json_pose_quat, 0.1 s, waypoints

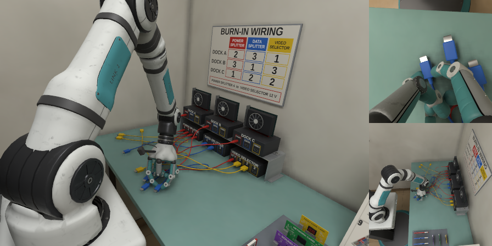R 367 212 813, -32 -28 -91, 68 60 -42, 39, tips 0 28 100, 10 1 144, 16 22 108, -16 22 108, -16 -6 147. Base. Camera 51 -343 1305, 56 75 -36, 81 -58 6
{"arm": {"position": [0.367, 0.212, 0.813], "rotation": [0.089, -0.399, -0.891, 0.198], "gripper": 0.039, "thumb": [0.000, 0.028, 0.100], "index": [0.010, 0.001, 0.144], "middle": [0.016, 0.022, 0.108], "ring": [-0.016, 0.022, 0.108], "little": [-0.016, -0.006, 0.147]}, "base": [0.000, 0.000, 0.000]}

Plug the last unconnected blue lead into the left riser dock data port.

{"arm": {"position": [0.367, 0.212, 0.820], "rotation": [0.089, -0.399, -0.891, 0.197], "gripper": 0.038, "index": [-0.002, -0.003, 0.138], "little": [0.000, 0.002, 0.137]}}
